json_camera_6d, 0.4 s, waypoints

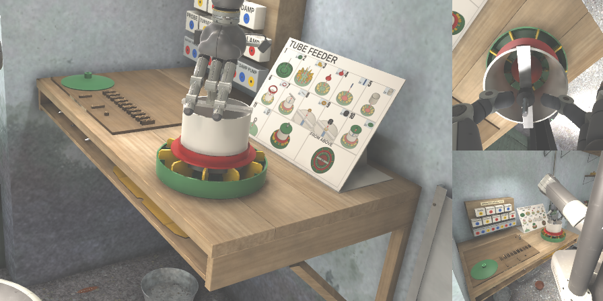R -18 -113 1280, -9 91 40, -25 37 -90, 40, tips 0 -33 158, 30 122 159, 0 31 160, -30 125 157. Camera 1433, 10 -91 -40
{"arm": {"position": [-0.018, -0.113, 1.280], "rotation": [0.964, 0.183, -0.191, -0.247, 0.366, -0.897], "gripper": 0.040, "thumb": [0.000, -0.033, 0.158], "index": [0.030, 0.122, 0.159], "middle": [0.000, 0.031, 0.160], "ring": [-0.030, 0.125, 0.157]}}

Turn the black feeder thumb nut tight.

{"arm": {"position": [-0.016, -0.113, 1.280], "rotation": [0.793, -0.170, 0.585, 0.601, 0.373, -0.707], "gripper": 0.040, "thumb": [0.000, -0.033, 0.158], "index": [0.030, 0.125, 0.156], "middle": [0.000, 0.031, 0.160], "ring": [-0.030, 0.125, 0.157]}}
